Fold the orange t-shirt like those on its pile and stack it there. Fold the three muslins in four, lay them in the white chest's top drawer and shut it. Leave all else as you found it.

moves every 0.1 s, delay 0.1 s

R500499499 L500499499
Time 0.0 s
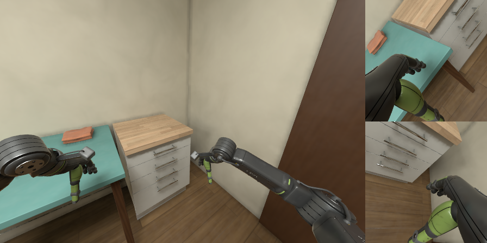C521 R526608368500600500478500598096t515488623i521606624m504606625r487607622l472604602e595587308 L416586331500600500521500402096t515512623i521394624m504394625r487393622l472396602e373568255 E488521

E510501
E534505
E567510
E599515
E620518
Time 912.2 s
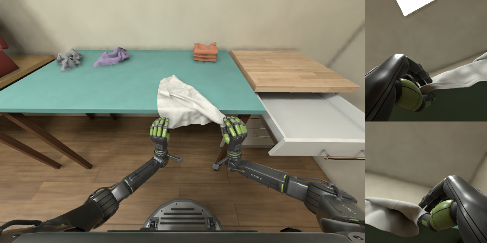C548 R545597341465453581519412457003t516534624i521553626m504551626r487556622l472561610e605606269 L481603347521444580513583554016t515470624i521440626m504439625r487438622l472438609e430626267 E500548

Rt499505500r500495500l500494499 Lt500495500i500506500m500505500r500506500l501505500
Rt500505500r500495500l500494500 Lt500495500i500506500m500505500r500506500l501505500
Rt500507500r500495500 Lt500495500i500507499m500505500r500506500l500505500
Rt500508500l501495500 Lt499495500i500507499m500505500r500506500l500505500
Ri499498499 Lt499495500m500505500r500506500l500505500
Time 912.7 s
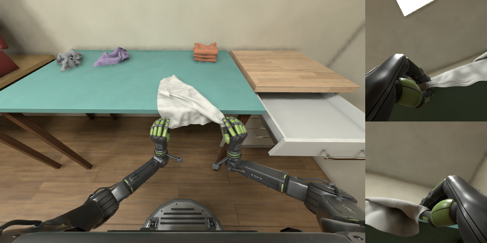C548 R545597341465453581519412457000t515538626i522550626m504548626r487548622l472552610e605606269 L481603347521444580513583554001t516463625i521449626m504446626r487447622l472445609e430626267 E500548

Rt501511496i499495498m501497498 Lt500494500i500504499m500505500r500505500l500505500
Rt502519493i498489496m501494497 Lt500492500m500505500
Rt502523491i498486494m501493496 Lt501492498i499504499m500501499
Lt502485495i499508497m500503498
Lt502479492i498512495m500505497
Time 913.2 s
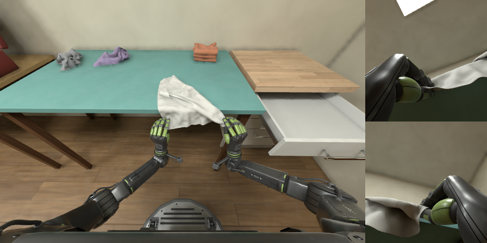C548 R545597341465453581519412457000t514539626i521550625m504548626r487547622l473549609e605606269 L481603347521444580513583554000t514462626i522449626m504451626r487453622l472451609e430626267 E500548

Ri500487495 Lt503478491i498513495m500506497
hold
R499500500 L499500500
L499501499
R499500500 L500501499
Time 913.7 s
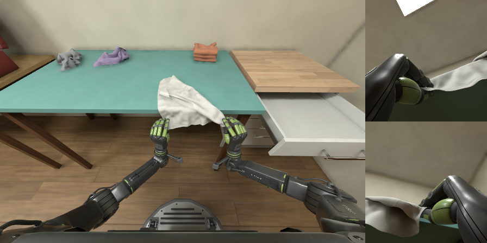C548 R545597341465453581519412457000t515540626i522549625m504548626r487547622l473549609e605606269 L481603347521444580513583554000t513460625i520450626m503452625r487453622l472451609e430625267 E500548

R499500500 L500501499
R499500500 L499501499
R499500500 L499501499
R499500500501501499500
R499500500 L500501499
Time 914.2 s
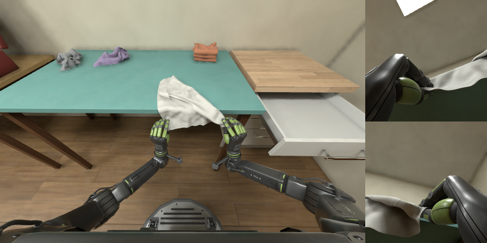C548 R545597341465453581519412457000t515540626i522549625m504548626r487547622l473549609e604606269 L481604347521444580513583554000t513460625i520450626m503452625r487453622l472451609e431626267 E500548

R499500500500500500500
R500501500 L499501499
hold
R499500500 L499501500
R499500500 L500501500
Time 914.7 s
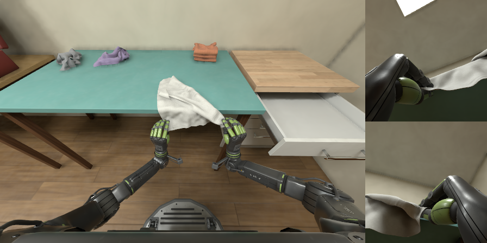C548 R545598342466453581518412457000t515540626i522549625m504548626r487547622l473549609e604606269 L481605346521444580513583554000t513460625i520450626m503452625r487453622l472451609e431626267 E500548

R499500500 L500500499
R499500500 L499500499
hold
hold
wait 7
Le504502496
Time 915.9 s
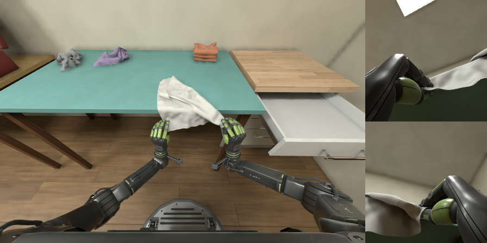C548 R545598342466453581518412457000t515540626i522549625m504548626r487547622l473549609e604607269 L481606346521444580513583554000t513460625i520450626m503452625r487453622l472451609e431626267 E500548

Le509505491
L500500499e512506489
Le513506489
R500498499 L499498499499500500500e509505488
R500493499497500499500 L498491497496501500500
